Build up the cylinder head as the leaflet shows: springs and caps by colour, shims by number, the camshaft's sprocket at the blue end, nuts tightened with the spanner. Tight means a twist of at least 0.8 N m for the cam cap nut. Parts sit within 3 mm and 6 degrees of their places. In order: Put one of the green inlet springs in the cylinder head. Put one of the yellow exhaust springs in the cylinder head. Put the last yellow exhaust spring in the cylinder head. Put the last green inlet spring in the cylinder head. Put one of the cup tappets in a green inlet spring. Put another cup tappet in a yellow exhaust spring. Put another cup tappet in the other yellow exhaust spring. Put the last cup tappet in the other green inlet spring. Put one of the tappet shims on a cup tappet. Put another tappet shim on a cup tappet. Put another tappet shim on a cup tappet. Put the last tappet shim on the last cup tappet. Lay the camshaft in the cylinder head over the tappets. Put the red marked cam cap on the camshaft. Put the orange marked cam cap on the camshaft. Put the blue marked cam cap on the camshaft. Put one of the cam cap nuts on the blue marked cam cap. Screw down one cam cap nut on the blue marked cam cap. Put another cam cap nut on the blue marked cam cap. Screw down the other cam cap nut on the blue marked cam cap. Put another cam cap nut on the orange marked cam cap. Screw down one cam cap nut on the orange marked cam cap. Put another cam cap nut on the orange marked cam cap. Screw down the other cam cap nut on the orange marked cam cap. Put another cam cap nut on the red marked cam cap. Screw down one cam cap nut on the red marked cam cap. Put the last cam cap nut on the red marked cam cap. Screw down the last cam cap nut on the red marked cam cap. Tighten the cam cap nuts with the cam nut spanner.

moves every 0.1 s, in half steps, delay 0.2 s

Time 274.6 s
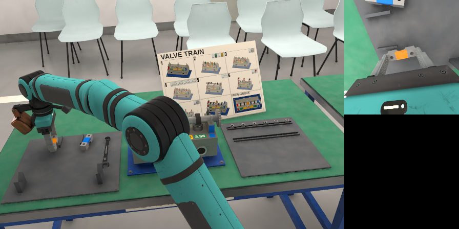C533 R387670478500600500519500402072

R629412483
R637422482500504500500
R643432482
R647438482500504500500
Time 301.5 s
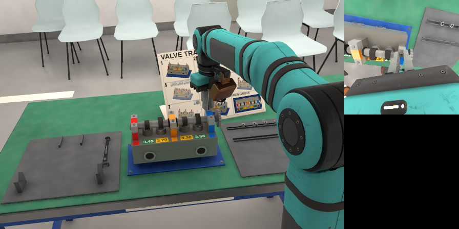C533 R525642475500600500588500547023

R501496498500486500500
R501496498500448500500
R501496498500408500500
R499498497500382500500
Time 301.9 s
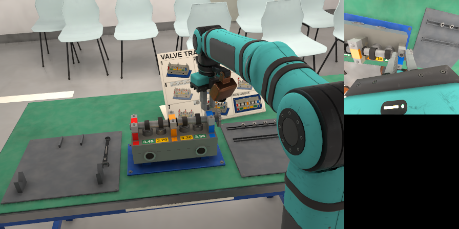C533 R525642476500600500583500556022

R500498497500372500500
R500498497500370500500
R501498497500368500500
R502498498502368500500
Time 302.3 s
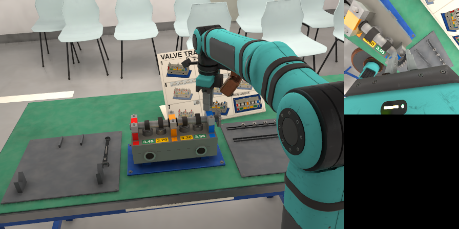C533 R525642475500600500521500598022

R502498498502366500500
R500496498502368500500
R501496498500368500500
R501498498500368500500
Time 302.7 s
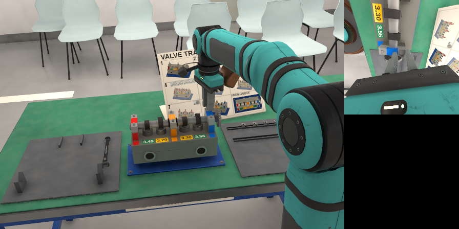C533 R525642475500600500442500581022

R501498499500366500500
R501498497500368500500
R501498497500368500500
R502498498500368502500
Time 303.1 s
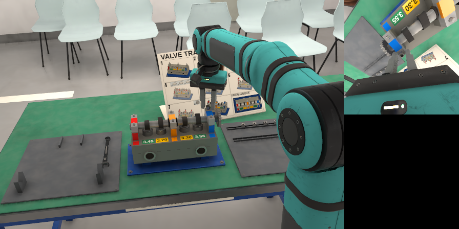C533 R525642475500600500401500512022

R502498498500368502500
R501496498500368500500
R501496498500368500500
R500498497500366500500
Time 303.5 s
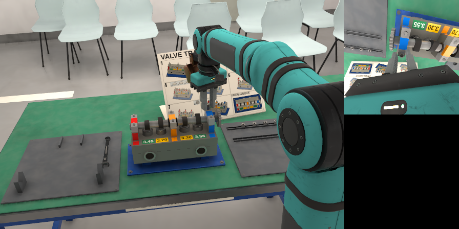C533 R525642475500600500424500435022

R502498499500366500500
R501498497500368500500
R501498498500368500500
R502498498500368500500
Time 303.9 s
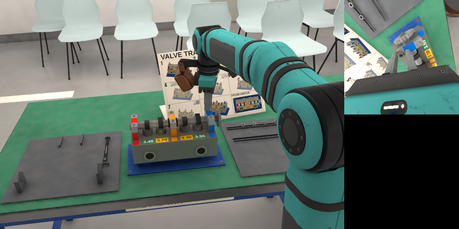C533 R525642475500600500498500400022

R500498498500368500500
R501496498500370500500
R501496498500404500500
R501498499500450500478
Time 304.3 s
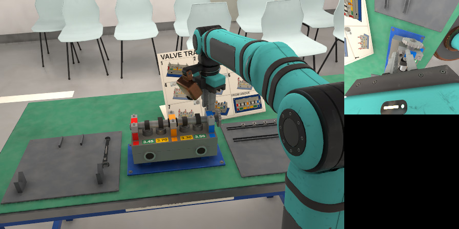C533 R525642475500600500572500430022

hold
R501498497499498498500
hold
hold
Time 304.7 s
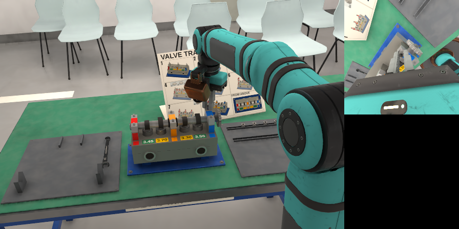C533 R525642476500600501586500448013

hold
R502498496500546500500
R502498496500592500500
R502498496500624500500
R503498497500630500500
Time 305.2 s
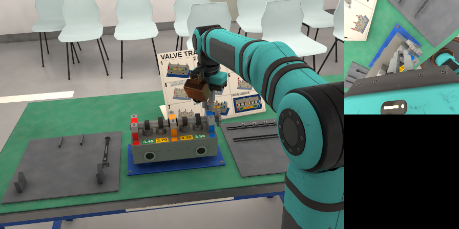C533 R525642476500600500577500437012

R502498497500630500500
R502498496500632500500
R503498496500632500500
R502498496500632500500
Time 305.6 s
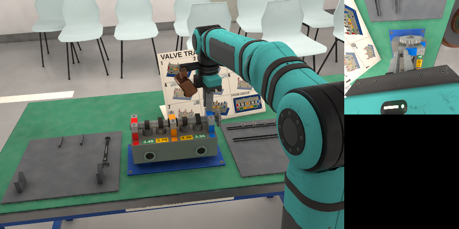C533 R525642476500600500509500400012

R503498495500632500500
R503498497500632500500
R502498496500632500500
R501498496500632500500
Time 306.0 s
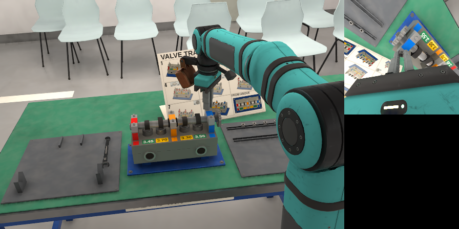C533 R525642476500600500434500425012

R502498497500632500500
R501498496500632500500
R503498496500630500500
R502498496500630500500
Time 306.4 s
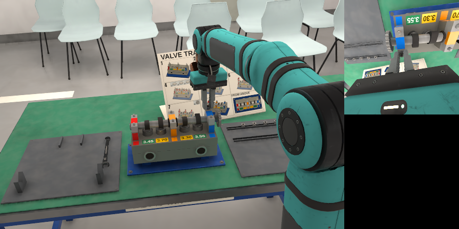C533 R525642476500600500400500497012

R501498496500632500500
R502498495500632500500
R502498496498632501500
R501498496499632502500
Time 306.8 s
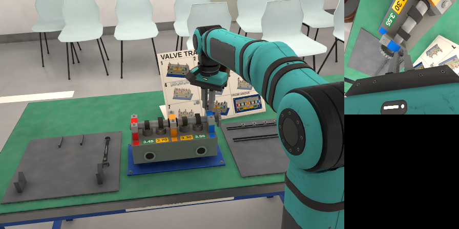C533 R525642476500600501429499570012

R502498496498632499500
R501498496498632499500
R500498496498630500500
R501498496498630500500
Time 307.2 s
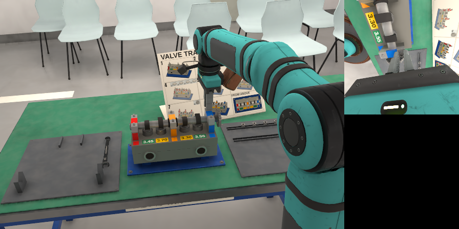C533 R525642476500600501502499600012

R501498497498630501500
R501498497500630500500
R500498497500602500500
R502498497500558500500
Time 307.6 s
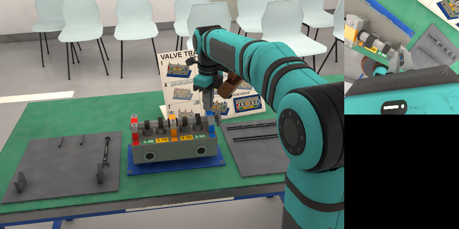C533 R525642476500600500574500567012

R502498496
hold
hold
R501498496499500502510
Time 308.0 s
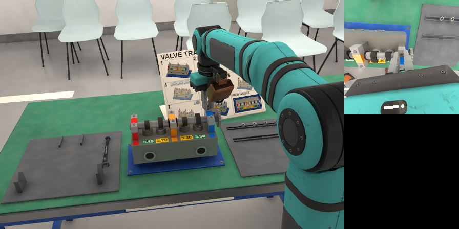C533 R525642476500600500593499537012

hold
hold
hold
R500498500500488500500
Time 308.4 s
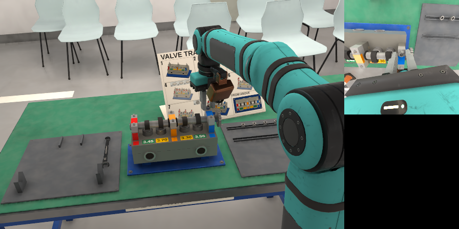C533 R525642475500600500593500536022

R501498498500448500500
R501498498500406500500
R501498498500378500500
R501498498501370498500
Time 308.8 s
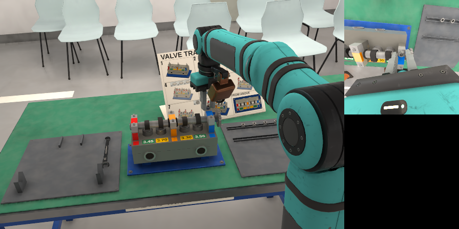C533 R525642475500600500585500552022

R501498499501368499500
R501498497502366499500
R499498498500366500500
R500498498500368500500
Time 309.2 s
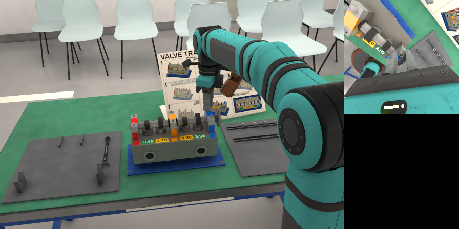C533 R525642475500600500521500598022

R500498498500368500500
R501496498500368500500
R501496498500368500500
R501498499501368501500
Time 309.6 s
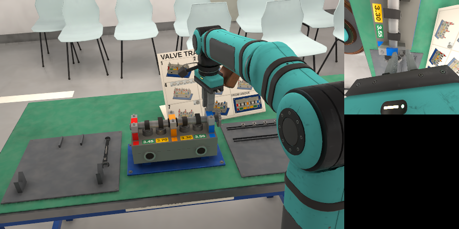C533 R525642475500600500442500581022

R500498497501368502500
R501498497500366500500
R502496498500366500500
R502498498500368500500
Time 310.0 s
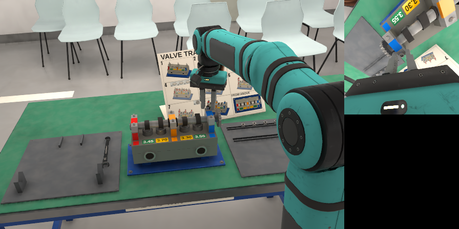C533 R525642475500600500401500512022

R502498498500368502500
R501498498500368500500
R501498498500368500500
R500498497500368500500
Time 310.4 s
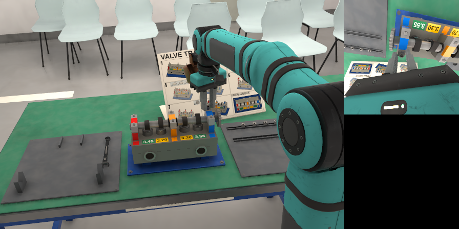C533 R525642475500600500424500435022

R501498497500368500500
R502498499500366500500
R502496500500366500500
R502496498500368500500
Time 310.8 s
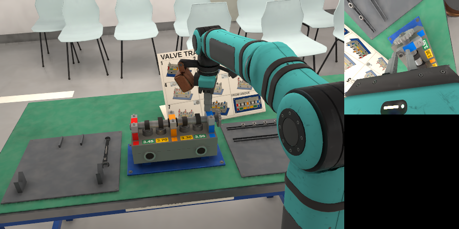C533 R525642475500600500497500400022

R501498498500374500500
R501498498500410500500
R501498498500454500478
hold
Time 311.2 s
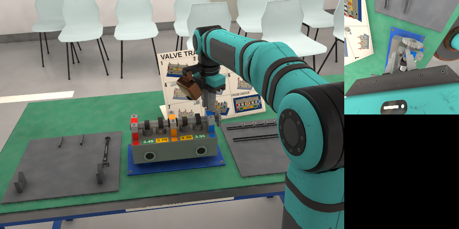C533 R525642475500600501570500429022

hold
R502498496499500498500
hold
hold
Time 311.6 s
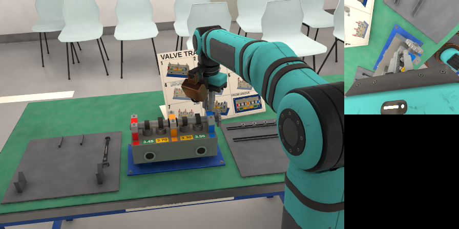C533 R525642476500600501578500438012

R502498496500546500500
R502498496498594501500
R502498496499626501500
R501498496500634500500
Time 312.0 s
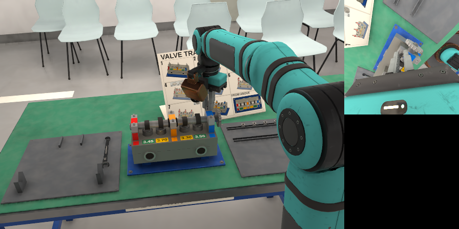C533 R525642476500600500569500427012

R502498496500634500500
R501498496500634500500
R502498496500634500500
R501498496500634500500
